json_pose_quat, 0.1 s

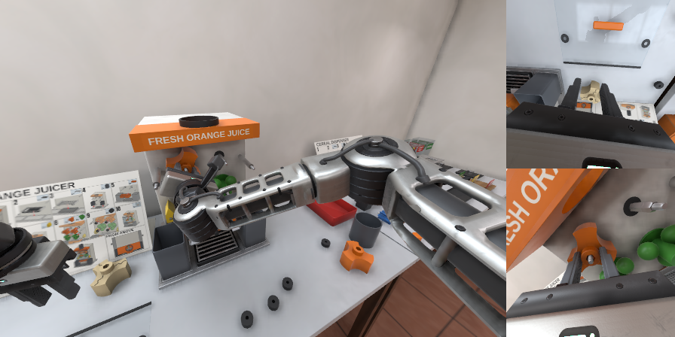R 561 136 345, 94 34 1, 30 -82 -50, 33. L 352 341 194, 15 1 -99, -15 99 -2, 36. Base. Camera 132 -9 542, 90 -8 -42, -9 -100 0
{"right": {"position": [0.561, 0.136, 0.345], "rotation": [0.298, -0.702, 0.059, -0.644], "gripper": 0.033}, "left": {"position": [0.352, 0.341, 0.194], "rotation": [0.075, -0.077, 0.994, -0.003], "gripper": 0.036}, "base": [0.000, 0.000, 0.000]}

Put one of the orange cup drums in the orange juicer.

{"right": {"position": [0.567, 0.138, 0.346], "rotation": [0.300, -0.700, 0.058, -0.646], "gripper": 0.000}}
